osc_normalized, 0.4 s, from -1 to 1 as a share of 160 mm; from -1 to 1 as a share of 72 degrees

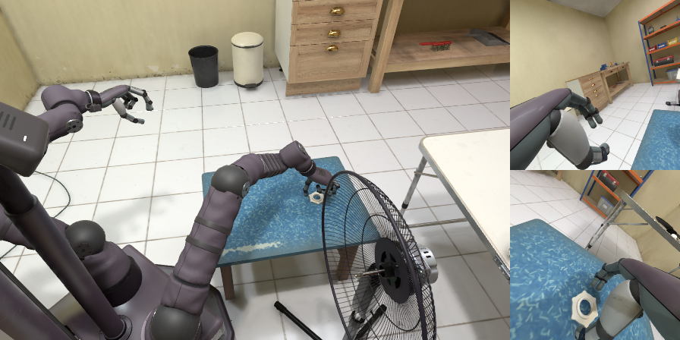R 773 -193 431, 0 0 -100, 66 -75 0, 72, tips 15 -2 140, 24 86 140, 6 86 140, -9 32 70, -22 32 62. L 428 301 793, 50 -30 -81, -87 -18 -47, 34, tips 15 -17 139, 24 -66 140, 6 -66 141, -9 -32 70, -22 -32 62. Camera -80 -558 1406, 57 45 -69, 61 -79 -2

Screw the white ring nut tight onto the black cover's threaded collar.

[-0.003, 0.000, -0.033, 0.000, 0.000, 0.000, -0.27, 0.000, 0.000, 0.000, 0.000, 0.000, 0.000, 0.000, 0.000, 0.000, 0.000, 0.000, 0.000, 0.000, 0.000, 0.000, 0.000, 0.000, 0.000, 0.000, 0.000, 0.000, 0.40, 0.000, 0.000, 0.000, 0.000, 0.000, 0.000, 0.000, 0.000, 0.000, 0.000, 0.000, 0.000, 0.000, 0.000, 0.000]
